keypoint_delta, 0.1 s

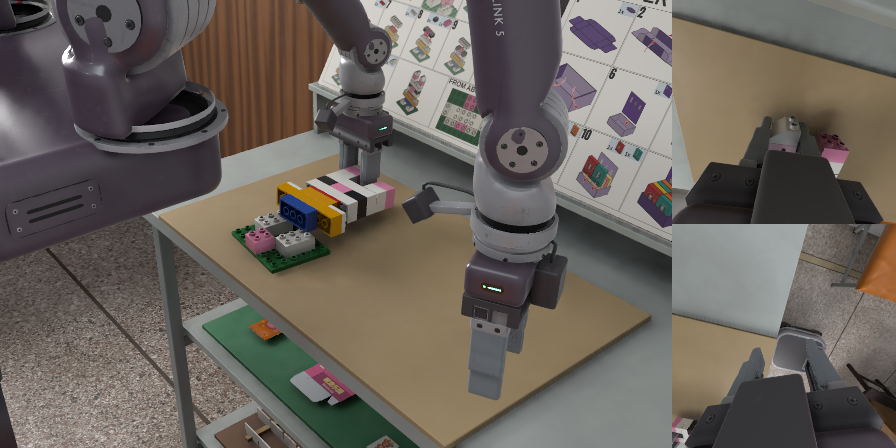R 141 479 586, -1 100 0, -44 0 -90, 60. L 31 598 1174, -3 100 -3, 66 0 -75, 36. Base. Camera 639, 0 50 87, 100 1 0

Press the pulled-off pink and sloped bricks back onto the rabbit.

L499474499492500499498500493 B500500500
